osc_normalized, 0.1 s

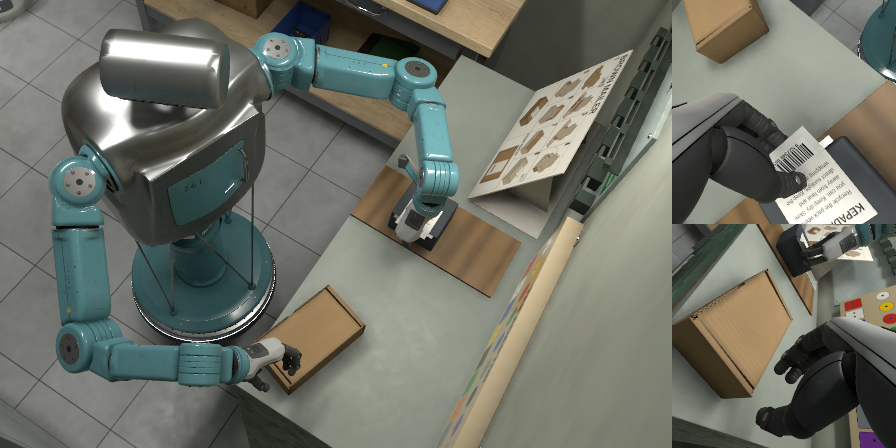R 578 -165 971, 37 3 -93, 1 100 4, 40, tips 15 20 124, 21 74 125, 4 75 125. L 510 288 942, -13 48 -86, -24 83 50, 12, tips 15 -32 125, 21 -59 126, 4 -60 126. Base. Camera 829 -365 2209, -30 36 -88, 67 74 8

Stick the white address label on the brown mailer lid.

[0.000, 0.000, 0.000, 0.000, 0.000, 0.000, 0.18, 0.000, 0.000, 0.000, 0.000, 0.000, 0.000, 0.000, 0.000, 0.000, 0.002, -0.001, 0.008, 0.000, 0.000, 0.000, 0.95, 0.000, -0.009, 0.003, 0.000, 0.000, 0.000, 0.000, 0.011, 0.003, 0.000, 0.000, 0.000]
